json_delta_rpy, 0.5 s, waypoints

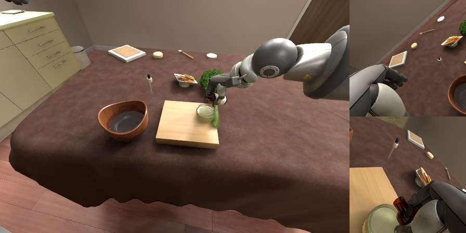R 630 -89 96, -6 12 -99, 87 50 1, 14, tips 13 21 104, 18 47 106, 3 47 106, -11 54 102, -23 54 92. L 504 284 359, 0 0 -100, -100 0 0, 81, tips 13 10 103, 18 -89 104, 3 -90 105, -11 -90 102, -24 -88 86. Camera 286 6 384, 67 5 -74, 8 -100 0

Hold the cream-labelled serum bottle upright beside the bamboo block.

{"right": {"position": {"x": 10.4, "y": -22.7, "z": -12.4}, "rotation": {"roll": -8.5, "pitch": -4.4, "yaw": 0.3}, "grip": 0.00, "thumb": {"thumb_x": 0.0, "thumb_y": 9.0, "thumb_z": -1.0}, "index": {"index_x": -0.9, "index_y": -5.3, "index_z": -1.5}, "middle": {"middle_x": 0.1, "middle_y": -3.2, "middle_z": -1.3}, "ring": {"ring_x": 0.2, "ring_y": -1.2, "ring_z": -0.5}, "little": {"little_x": -1.0, "little_y": 0.0, "little_z": 0.0}}, "left": {"position": {"x": 0.0, "y": -0.1, "z": 0.0}}}
